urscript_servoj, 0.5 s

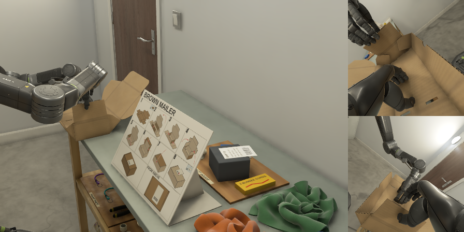R joints 70 44 -74 94 114 -56 -53, 455 -75 968, 0 25 -97, 1 97 25, 49, tips 14 15 124, 21 79 125, 4 79 125, -12 80 121, -27 82 110. L joints 39 19 -36 83 66 -81 -53, 472 61 838, 1 -1 -100, -6 100 -1, 50, tips 16 -15 124, 22 -79 126, 4 -79 125, -13 -80 122, -28 -82 109. Torso joints 326. Base. Camera 50 -1635 1571, 43 81 -39, 88 -47 -1
servoj([1.2258, 0.7623, -1.2866, 1.6378, 1.9907, -0.9812, -0.9288]) # right
rq_move(125) # right
set_thumb([0.014, 0.015, 0.124]) # right
set_index([0.021, 0.079, 0.125]) # right
set_middle([0.004, 0.079, 0.125]) # right
set_ring([-0.012, 0.080, 0.121]) # right
set_little([-0.027, 0.082, 0.110]) # right
servoj([0.6858, 0.3285, -0.6367, 1.4511, 1.1504, -1.4190, -0.9182]) # left
rq_move(123) # left
set_thumb([0.016, -0.015, 0.124]) # left
set_index([0.022, -0.079, 0.126]) # left
set_middle([0.004, -0.079, 0.125]) # left
set_ring([-0.013, -0.080, 0.122]) # left
set_little([-0.028, -0.082, 0.109]) # left
set_torso([0.326])
set_base([0.000, 0.000, 0.0000])

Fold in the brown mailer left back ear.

servoj([1.3221, 0.8120, -1.3144, 1.6206, 1.9581, -1.1105, -0.8850]) # right
set_middle([0.004, 0.080, 0.125]) # right
set_ring([-0.013, 0.080, 0.121]) # right
servoj([0.6692, 0.3299, -0.6368, 1.4339, 1.1525, -1.4040, -0.9394]) # left
rq_move(124) # left
set_thumb([0.017, -0.016, 0.125]) # left
set_index([0.020, -0.080, 0.126]) # left
set_middle([0.004, -0.080, 0.125]) # left
set_ring([-0.013, -0.081, 0.122]) # left
set_base([0.000, 0.000, 0.0001])
